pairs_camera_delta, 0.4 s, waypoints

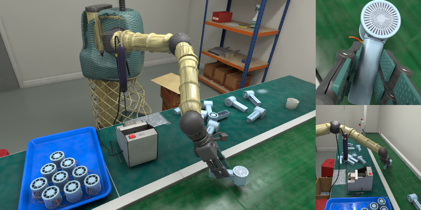R 244 248 780, 55 79 27, -30 49 -82, 28. Camera 672, 2 -85 -52

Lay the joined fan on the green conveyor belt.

position x=-1 y=+10 z=+4 rotation rx=+0.0 ry=+0.0 rz=+0.0 grip=-28
